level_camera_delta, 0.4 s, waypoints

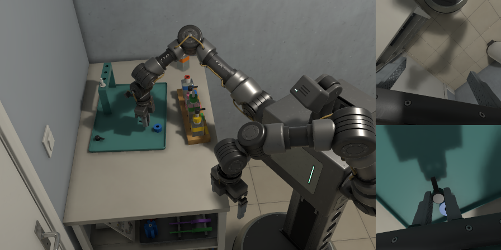R -233 1237 1262, -1 100 0, 28 0 96, 21. L 84 999 670, 0 100 0, 58 0 -82, 110. Base. Camera 1289, -3 71 71, 100 4 0

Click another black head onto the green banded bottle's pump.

R556444511500579500479 L501500500500500500500 B500500500
